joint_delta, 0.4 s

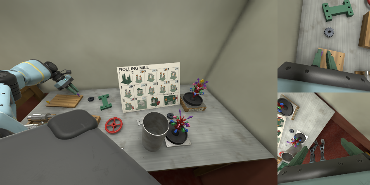R joints 138 37 -81 77 -76 115 -136, 535 -257 384, 0 0 -100, 0 -100 0, 110. L joints 116 90 -113 45 133 -83 -109, 321 742 68, 25 -39 -89, -84 -55 0, 17. Torso joints 425. Base. Head 36 41. Camera 172 50 522, 61 44 -66, 59 -81 0

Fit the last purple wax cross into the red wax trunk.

L498512502524499527539500 B500500500
